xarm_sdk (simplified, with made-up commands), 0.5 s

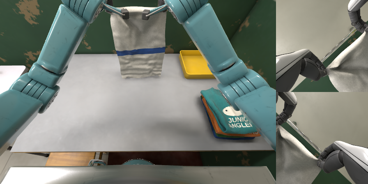R 644 -89 393, 60 -1 -80, 80 1 60, 0, tips 16 44 121, 21 58 124, 5 57 124. L 645 103 392, 60 0 -80, -80 0 -60, 0, tips 15 -42 123, 17 -56 125, 5 -54 124. Base. Head 0 56. Camera 131 0 594, 56 0 -83, 0 -100 0
right.set_servo_cartesian([643.5, -89.0, 393.1, 143.0, 0.5, 90.1])
right.set_gripper_position(0)
right.move_thumb(16.3, 43.7, 121.5)
right.move_index(21.4, 57.6, 124.2)
right.move_middle(4.6, 57.4, 124.1)
left.set_servo_cartesian([644.6, 103.5, 392.0, -143.4, 0.0, -89.7])
left.set_gripper_position(0)
left.move_thumb(14.5, -42.2, 122.5)
left.move_index(17.0, -56.4, 124.8)
left.move_middle(4.5, -54.2, 123.7)
base.move(0.0, 0.0, 0.0)
head.move(0.0, 56.1)

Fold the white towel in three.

right.set_servo_cartesian([661.8, -90.4, 405.9, 141.6, 0.1, 90.1])
right.move_thumb(18.2, 61.4, 113.4)
right.move_index(19.8, 43.5, 118.7)
right.move_middle(4.7, 51.4, 121.1)
left.set_servo_cartesian([662.3, 102.6, 405.8, -141.3, 0.1, -89.9])
left.move_thumb(18.5, -62.8, 113.2)
left.move_index(19.5, -38.4, 117.0)
left.move_middle(4.7, -49.2, 121.4)
base.move(0.1, 0.0, 0.0)
